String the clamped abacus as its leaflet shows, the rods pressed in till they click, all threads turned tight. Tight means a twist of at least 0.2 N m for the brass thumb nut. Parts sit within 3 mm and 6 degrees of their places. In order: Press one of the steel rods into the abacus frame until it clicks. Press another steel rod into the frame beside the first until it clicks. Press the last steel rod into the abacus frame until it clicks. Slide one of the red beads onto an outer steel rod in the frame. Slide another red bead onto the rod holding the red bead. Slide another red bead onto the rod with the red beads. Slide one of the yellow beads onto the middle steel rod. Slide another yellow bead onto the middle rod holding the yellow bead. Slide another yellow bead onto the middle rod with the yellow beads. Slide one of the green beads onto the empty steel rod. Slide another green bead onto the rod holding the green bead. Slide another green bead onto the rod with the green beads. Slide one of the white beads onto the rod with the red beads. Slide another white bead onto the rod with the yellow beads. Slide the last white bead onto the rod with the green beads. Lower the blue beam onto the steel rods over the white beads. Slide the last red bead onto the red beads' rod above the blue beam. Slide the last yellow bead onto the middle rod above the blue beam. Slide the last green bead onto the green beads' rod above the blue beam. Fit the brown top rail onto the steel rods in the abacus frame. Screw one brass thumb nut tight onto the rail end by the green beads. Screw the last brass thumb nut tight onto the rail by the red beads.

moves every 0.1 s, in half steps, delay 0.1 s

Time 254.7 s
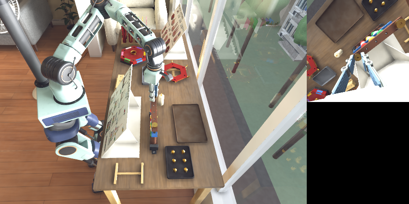C549 R503678414501600501443502418025e446598480

R500504500500604500500e511544516
R500504500500606500500
R500504500500604500500e512540510
R498504500500606500500
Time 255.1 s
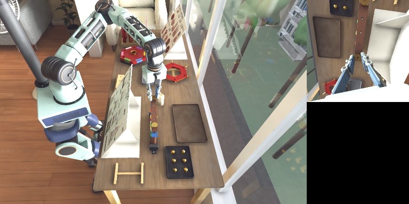C549 R503678414501600501402501482025e448606483

R498504500500604502500e512540508
R498504500500602502500
R498504500500606500500e509538506
R498504500500606500500
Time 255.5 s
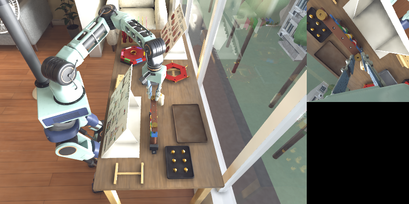C549 R503678414501600501417500556025e450614484

R500504500500606502500e511536504
R500504500500604502500
R500504500500604502500e509530503
R500504500500604500500e500506502
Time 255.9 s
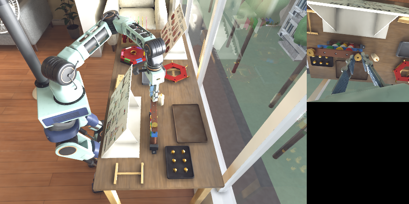C549 R503678414501600501482499598025e452620485

R500504500500604500500
R500504500500604500500
R500504500500600502510e506522501
R500504500500562502500
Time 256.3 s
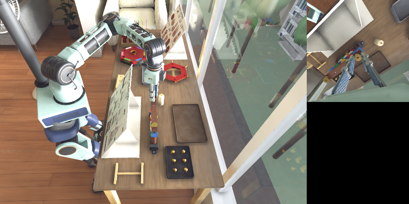C549 R503678414501600501556499583025e452622485

hold
hold
hold
hold
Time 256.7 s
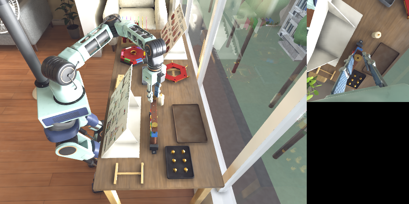C549 R503678414500600501570499572036e453622485

R500500500500458500500e496490501
R500500500500414500500e494480499
R500498502502396500500
R500500500500396500500e492474499
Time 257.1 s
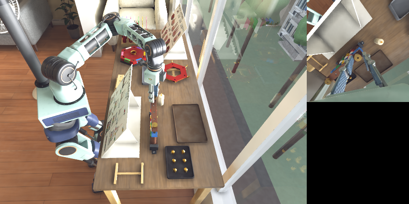C549 R503678414500600501526499597036e452618484

R500500500500396498500
R500500500500398498500e489470498
R500498500500396500500
R500498500500396500500e491466494
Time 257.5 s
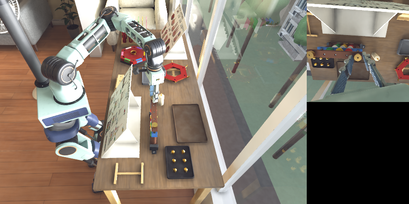C549 R503678414501600501459499591036e450613484

R500500500500396500500
R500500500500396500500e491470494
R500498500500396500500
R500500500500396500500e490464490
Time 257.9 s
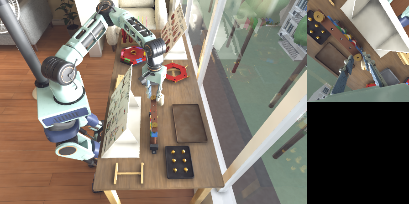C549 R503678414500600501406500535036e448606482

R500500500500396498500
R500500500500398500500e488464488
R500500500500400500500
R500500500500400500500e489462484
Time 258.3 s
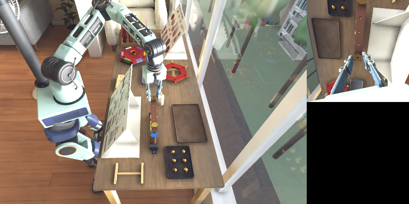C549 R503678414500600502414501449036e445595478

R500498500500398500500
R500500500500398498500e486460478
R500500500500396498500
R500500500498398500500e487460474
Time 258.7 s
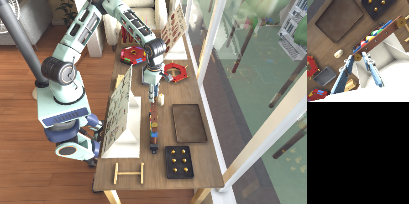C549 R503678414501600502475502403036e442586473

R502498500498398500500
R500500500500398500500e490458467
R500500500500398500500
R500500500500396500500e489460463
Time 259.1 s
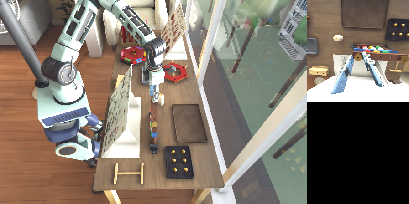C549 R503678414500600501550501414036e440576466

R500500500500398500500
R500500500500398498500e489464459
R500500500500398498500
R500500500500404500500e491470459
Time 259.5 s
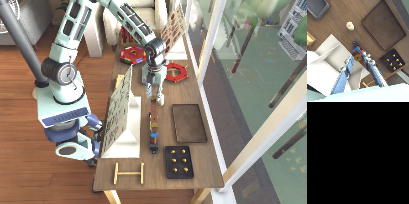C549 R503678414501600501594500465036e438570459

R500498500500440500500
hold
hold
R500502500500500500477
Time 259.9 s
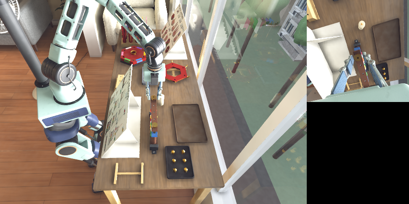C549 R503678414501600501600499501036e437566453

hold
R500500498
hold
hold
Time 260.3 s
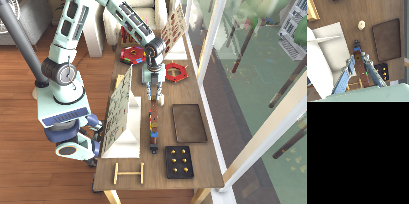C549 R503678414500600501600499502026e437566453

hold
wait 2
R500500500500544500500e504516524
R500500498500588500500
R500500498498604500500e508536547
